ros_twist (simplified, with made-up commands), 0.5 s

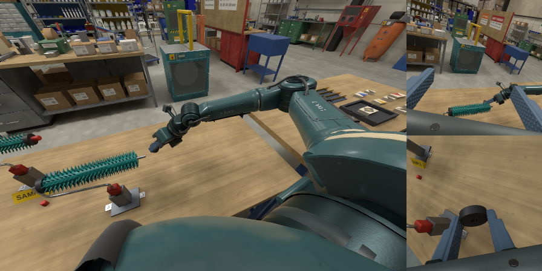R 496 -53 157, 34 60 -73, 47 -78 -42, 36. L 207 340 563, 85 -52 -7, -51 -86 4, 110. Base. Head -29 44. Camera 101 -40 555, 63 -35 -69, -49 -87 0

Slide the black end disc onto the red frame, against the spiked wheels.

right_twist: {linear: {x: -0.054, y: -0.004, z: 0.044}, angular: {x: -0.06, y: -0.49, z: 0.50}}
right_gripper: {position: 0.030}
left_twist: {linear: {x: 0.000, y: 0.000, z: 0.000}, angular: {x: 0.00, y: 0.00, z: 0.00}}
left_gripper: {position: 0.110}
cmd_vel: {linear: {x: 0.000, y: 0.000}, angular: {z: 0.000}}
head: {pan: 0.00, tilt: 0.00}
